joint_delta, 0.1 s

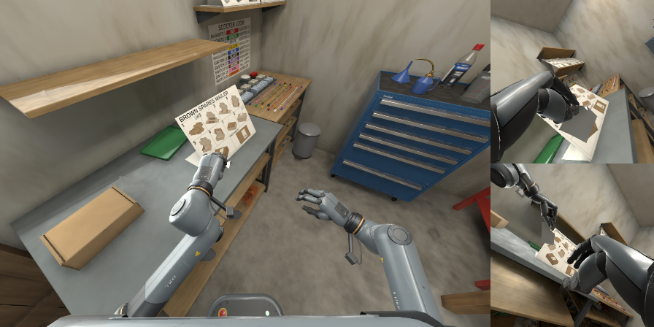R joints -31 18 13 131 102 -53 -72, 420 -207 915, 55 55 -63, 45 45 77, 30, tips 17 24 124, 26 70 125, 6 70 125, -13 40 67. L joints -9 21 -37 129 -44 -40 52, 512 74 1013, 73 -13 -67, -66 11 -74, 0, tips 17 -42 122, 24 -52 124, 6 -50 123, -14 -43 57. Torso joints 670. Base. Head -1 47. Camera 130 -1 1425, 69 -1 -73, -1 -100 0

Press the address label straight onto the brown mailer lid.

R499500500501500500500501t500500500i500500500m500500500r500500499 L499500500501499500500500t503489496i499509496m500502499r500501501 B505500572 E500500
